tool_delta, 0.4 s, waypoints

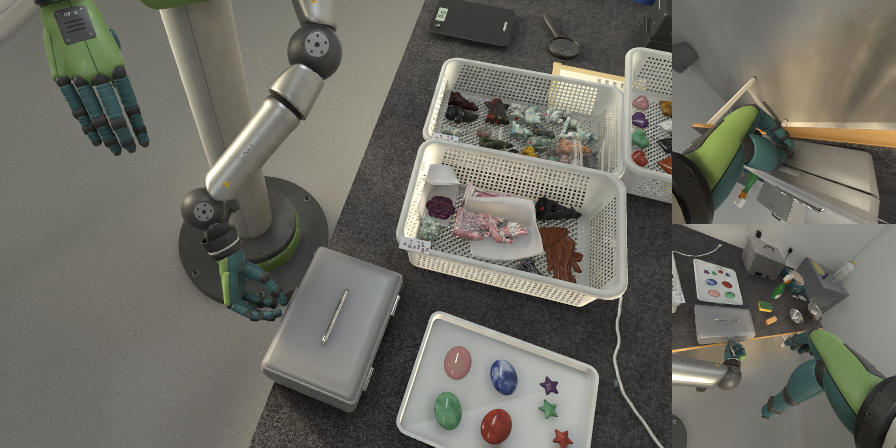R -270 469 486, 0 100 0, 43 0 -90, 96, tips 15 -12 123, 21 106 124, 4 106 125, -13 107 122, -28 104 102. L -103 864 395, 88 32 -35, 46 -75 47, 0, tips 13 -40 122, 21 -49 123, 5 -58 126, -12 -50 122, -27 -52 109. Camera 896, 0 84 55, 100 0 0

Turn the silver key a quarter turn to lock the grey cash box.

R500500500 L500496500510491449500t507473486i498511494m500513494r500500500l500499500
